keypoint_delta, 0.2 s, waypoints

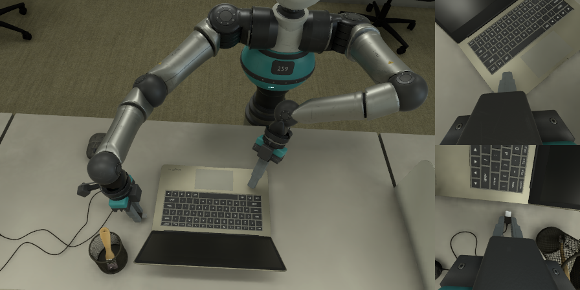R -178 860 393, 17 99 -1, -3 0 -100, 14. L 136 853 491, -32 85 -42, -80 0 60, 0. Camera 880, 3 81 59, 100 -4 0

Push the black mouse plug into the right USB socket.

R505504499500500486501500514 L500506499497502505504502499
